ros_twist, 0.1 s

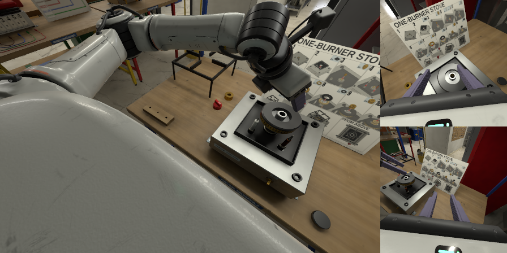R 457 -333 1113, 73 39 -56, 47 -88 -1, 42. L 544 33 1019, 61 -32 -72, -46 -89 0, 88. Base. Camera 127 46 1301, 46 37 -81, 63 -78 0

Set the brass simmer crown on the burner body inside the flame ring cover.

right_twist: {linear: {x: 0.000, y: 0.000, z: 0.000}, angular: {x: 0.00, y: 0.00, z: 0.00}}
right_gripper: {position: 0.042}
left_twist: {linear: {x: 0.101, y: 0.186, z: 0.039}, angular: {x: 0.01, y: 0.01, z: 0.26}}
left_gripper: {position: 0.058}
cmd_vel: {linear: {x: 0.000, y: 0.000}, angular: {z: 0.00}}
